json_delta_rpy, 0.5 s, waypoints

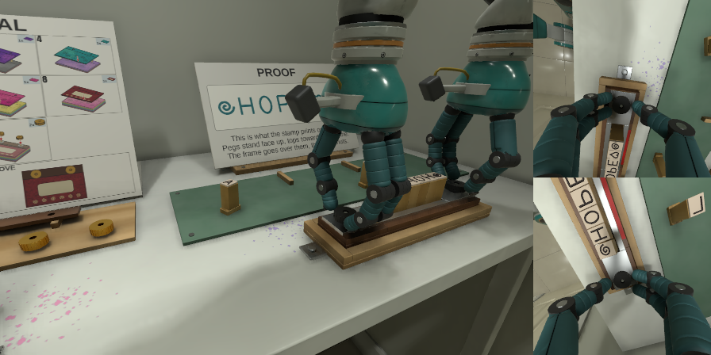R 380 -425 853, 1 0 -100, 95 -31 1, 28, tips 0 -23 145, 12 22 147, -12 22 147. L 384 -228 848, 0 0 -100, 100 9 0, 27, tips 0 23 146, 12 -21 146, -12 -22 146. Base. Camera 185 -39 989, 84 -39 -38, -42 -91 0

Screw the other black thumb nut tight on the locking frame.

{"right": {"position": {"x": 0.0, "y": 0.0, "z": -6.0}, "rotation": {"roll": 0.0, "pitch": 0.0, "yaw": 29.8}, "thumb": {"thumb_x": 0.0, "thumb_y": -0.1, "thumb_z": 0.0}, "index": {"index_x": 0.0, "index_y": -0.3, "index_z": 0.1}, "middle": {"middle_x": 0.0, "middle_y": 0.5, "middle_z": -0.5}}, "left": {"position": {"x": -0.5, "y": 0.9, "z": -1.1}, "rotation": {"roll": 0.0, "pitch": 0.0, "yaw": 6.2}, "grip": 0.22, "thumb": {"thumb_x": 0.0, "thumb_y": -0.7, "thumb_z": 0.0}, "index": {"index_x": 0.0, "index_y": -0.1, "index_z": -0.1}, "middle": {"middle_x": 0.0, "middle_y": 1.7, "middle_z": 0.0}}, "base": {"forward": 0.3, "left": -0.2, "turn_left": 0.0}}
